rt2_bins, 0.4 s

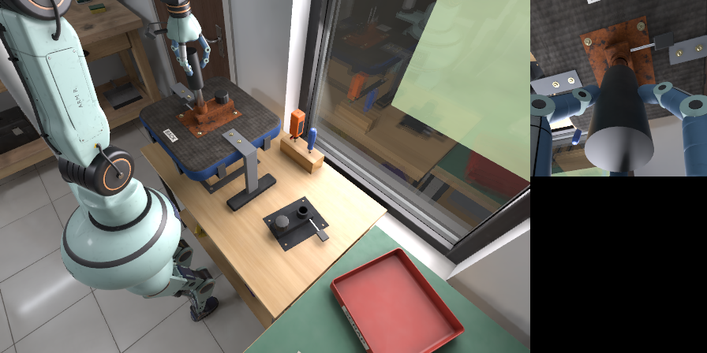R 362 159 451, 0 0 -100, 71 70 0, 43, tips 0 -29 146, 26 15 146, -26 15 146. Base. Camera 12 -586 916, 40 46 -79, 75 -66 0

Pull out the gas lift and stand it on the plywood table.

0 114 79 139 128 128 117 205 128 128 128 128 128 128 128 128 128 128 128 128
